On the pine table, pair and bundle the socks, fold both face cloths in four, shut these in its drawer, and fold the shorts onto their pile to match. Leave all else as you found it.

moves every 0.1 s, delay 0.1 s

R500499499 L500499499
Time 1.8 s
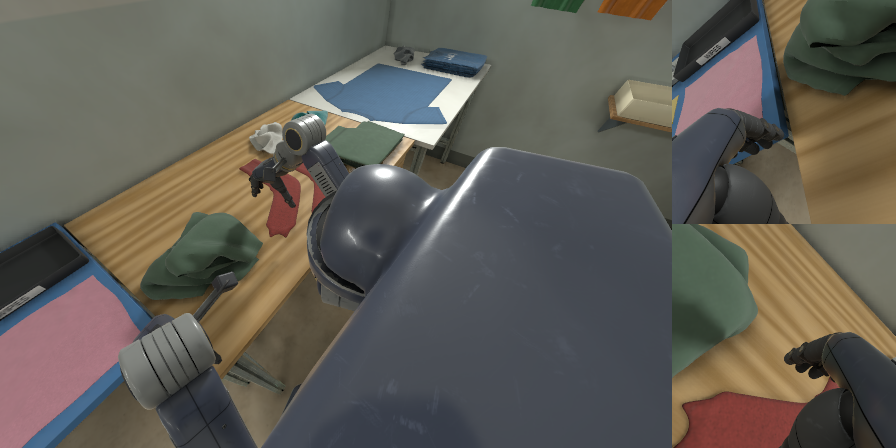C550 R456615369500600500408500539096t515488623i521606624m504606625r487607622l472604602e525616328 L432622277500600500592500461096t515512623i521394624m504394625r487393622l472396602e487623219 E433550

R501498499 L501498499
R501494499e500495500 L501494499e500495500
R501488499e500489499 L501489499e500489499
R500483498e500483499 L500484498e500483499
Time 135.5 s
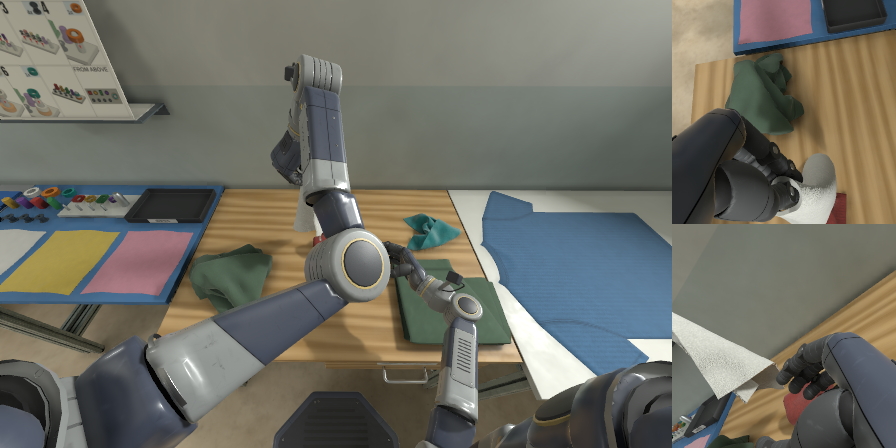C549 R526635339402509517517500598050t515514624i521579626m504579626r487580622l472582609e540632233 L477589374524589540588463529000t514459625i522450626m503451626r487453622l472451609e503569291 E500549

hold
hold
hold
hold
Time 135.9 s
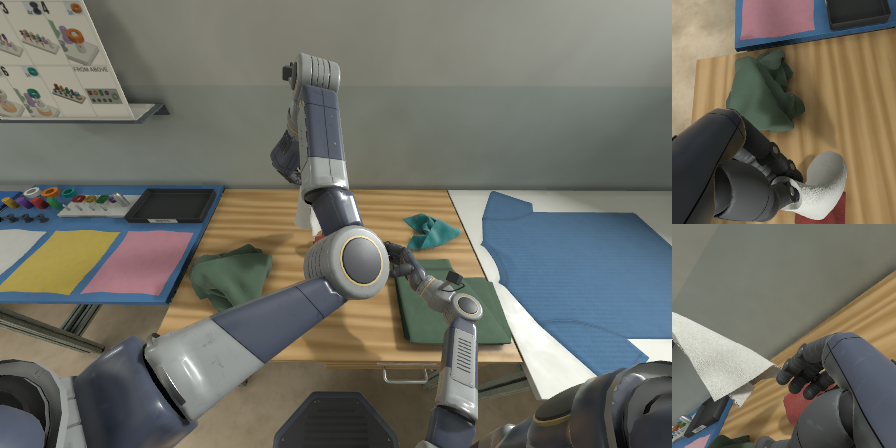C549 R526635339402509517517500598050t515514624i521579626m504579626r487580622l472582609e540632233 L477589374524588540588462530000t514459625i522450626m503451626r487453622l472451609e503569292 E500549

hold
hold
hold
hold
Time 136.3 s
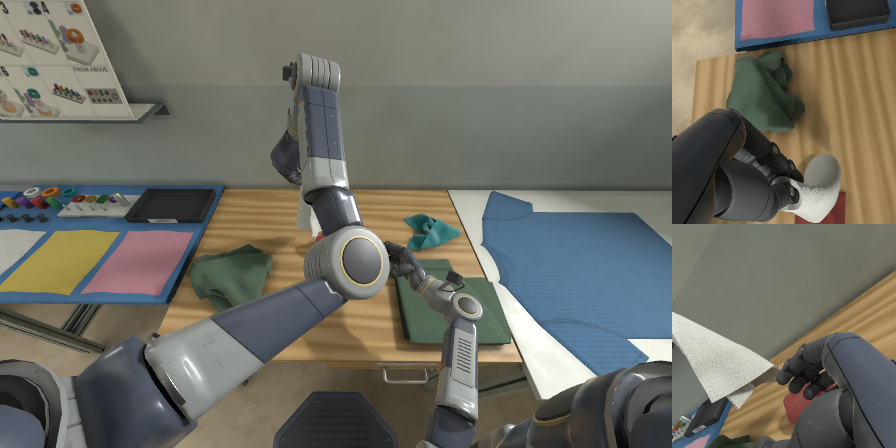C549 R526635339402509517517500598050t515514624i521579626m504579626r487580622l472582609e540632233 L477589374524588540588462530000t514459625i522450626m503451626r487453622l472451609e503569292 E500549

hold
hold
hold
hold
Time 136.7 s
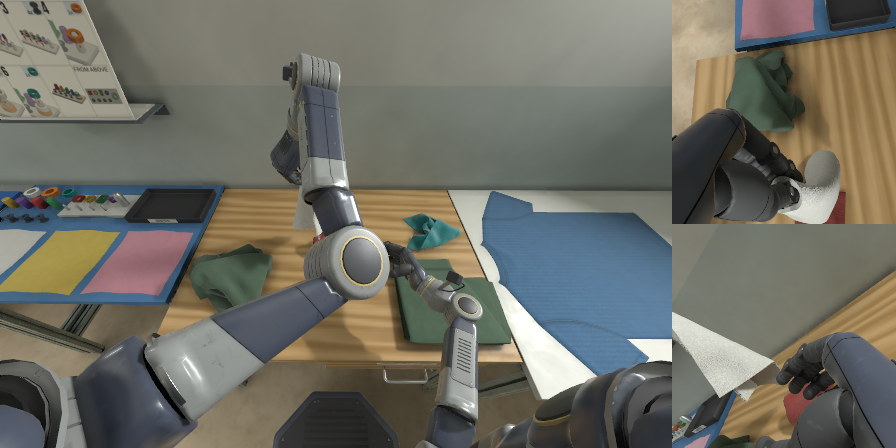C549 R526635339402509517517500598050t515514624i521579626m504579626r487580622l472582609e540632233 L477589374524588540588462530000t514459625i522450626m503451626r487453622l472451609e503569292 E500549

hold
hold
hold
hold
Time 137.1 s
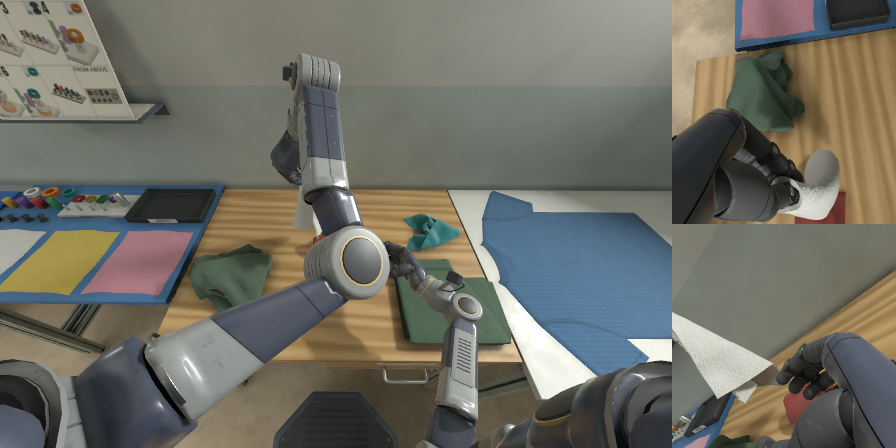C549 R526635339402509517517500598050t515514624i521579626m504579626r487580622l472582609e540632233 L477589374524588540588462530000t514459625i522450626m503451626r487453622l472451609e503569292 E500549

hold
hold
hold
hold
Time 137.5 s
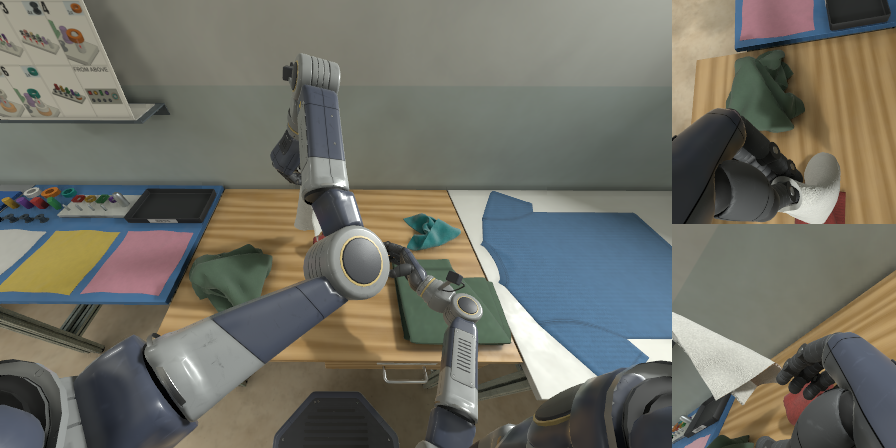C549 R526635339402509517517500598050t515514624i521579626m504579626r487580622l472582609e540632233 L477589374524588540588462530000t514459625i522450626m503451626r487453622l472451609e503569292 E500549

hold
hold
hold
hold
